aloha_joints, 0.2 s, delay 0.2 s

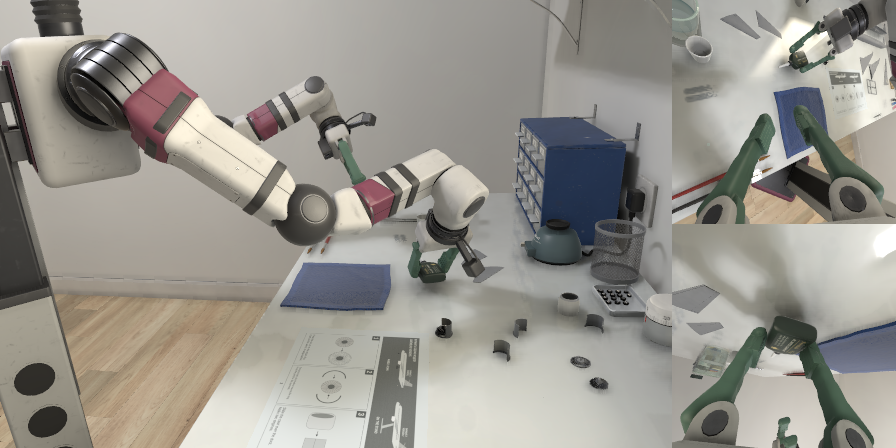R joints 34 29 66 60 -89 112, 543 -287 41, 21 54 -82, -93 35 0, 43. L joints 58 -6 61 48 -97 1, 551 -61 162, -6 -71 -70, -51 -58 63, 26. Torso joints 721. Camera -71 -923 443, 51 79 -33, 83 -56 -6
[1.006, -0.108, 1.065, 0.834, -1.685, 0.026, 0.26, 0.591, 0.506, 1.156, 1.054, -1.545, 1.959, 0.43, 0.721]

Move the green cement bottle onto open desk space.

[1.005, -0.109, 1.068, 0.833, -1.686, 0.027, 0.26, 0.639, 0.503, 0.993, 1.061, -1.560, 1.756, 0.35, 0.721]
